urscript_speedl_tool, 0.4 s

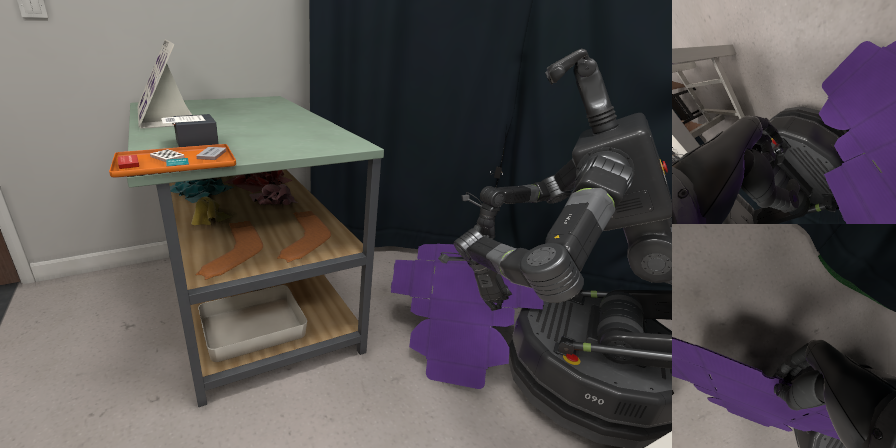R 560 782 1374, -45 71 -55, 43 71 56, 0, tips 16 40 124, 25 51 125, 7 52 125, -10 43 56, -22 42 51. L 519 721 1007, 71 51 49, 1 -70 72, 39, tips 15 -9 116, 15 -84 117, 6 -43 74, -10 -40 66, -21 -39 60. Base. Camera 1148, 1 44 90, 100 -2 0

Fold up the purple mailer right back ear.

speedl(in_tool([0.040, -0.131, -0.054, -0.29, 0.00, -0.52]), a=5) # right
rq_move(255) # right
set_thumb([0.000, 0.000, 0.000]) # right
set_index([0.000, 0.000, 0.000]) # right
set_middle([0.000, 0.000, 0.000]) # right
set_ring([0.000, 0.000, 0.000]) # right
set_little([0.000, 0.000, 0.000]) # right
speedl(in_tool([0.000, 0.000, 0.000, 0.00, 0.00, 0.00]), a=5) # left
rq_move(150) # left
set_thumb([0.000, 0.000, 0.000]) # left
set_index([0.000, 0.000, 0.000]) # left
set_middle([0.000, 0.000, 0.000]) # left
set_ring([0.000, 0.000, 0.000]) # left
set_little([0.000, 0.000, 0.000]) # left
set_base([0.000, 0.000, 0.000])
